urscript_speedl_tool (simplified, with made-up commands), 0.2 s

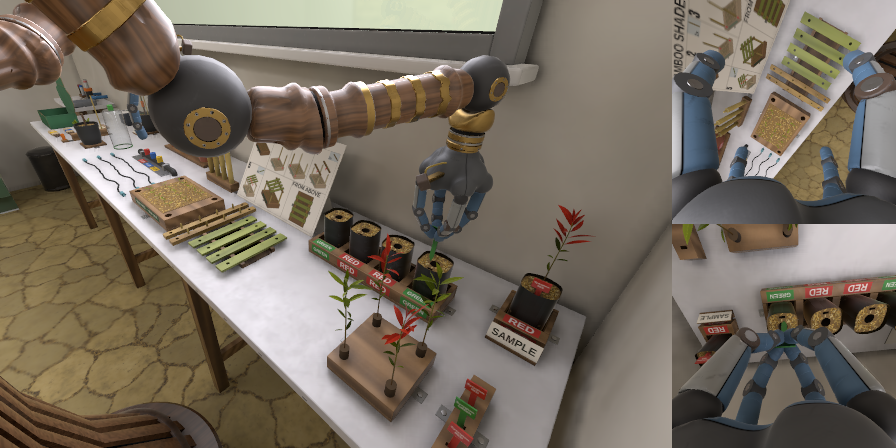R 222 351 549, -3 100 3, 4 -3 100, 3, tips 0 -11 178, 12 -1 178, -1 12 178, -13 1 178. L -383 194 829, 24 95 22, 50 8 -86, 195, tips 0 110 179, 110 0 179, 0 -110 179, -110 0 179. Base. Camera 561, 1 53 85, 100 -2 0

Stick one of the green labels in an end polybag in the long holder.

right: speedl(in_tool([-0.001, -0.001, 0.020, 0.00, 0.00, 0.00]), a=5)
right: rq_move(255)
right: set_thumb([0.000, 0.000, 0.000])
right: set_index([0.000, 0.000, 0.000])
right: set_middle([0.000, 0.000, 0.000])
right: set_ring([0.000, 0.000, 0.000])
left: speedl(in_tool([0.001, 0.002, 0.000, 0.00, 0.00, 0.00]), a=5)
left: rq_move(0)
left: set_thumb([0.000, 0.000, 0.000])
left: set_index([0.000, 0.000, 0.000])
left: set_middle([0.000, 0.000, 0.000])
left: set_ring([0.000, 0.000, 0.000])
set_base([0.000, 0.000, 0.00])
